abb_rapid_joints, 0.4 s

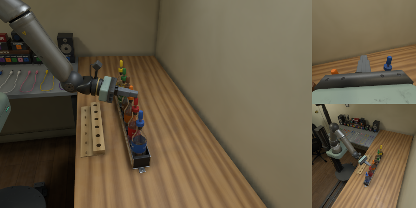R joints 21 28 9 123 0 -51 -4, 663 -147 248, 96 -22 -17, -22 -98 0, 0. Torso joints 511. Base. Camera 516 -839 655, 27 80 -53, 96 -27 9
MoveAbsJ [21.4,28.0,9.2,122.8,0.2,-50.9,-4.3], vmax, fine, tool0;
g_MoveTo 0.0;
Set_torso [510.7];
Set_base [0.0,0.0,0.0];

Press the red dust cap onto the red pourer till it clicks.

MoveAbsJ [21.5,27.3,9.2,123.6,0.2,-50.7,-4.3], vmax, fine, tool0;
g_MoveTo 0.1;
Set_base [0.0,-0.1,0.0];
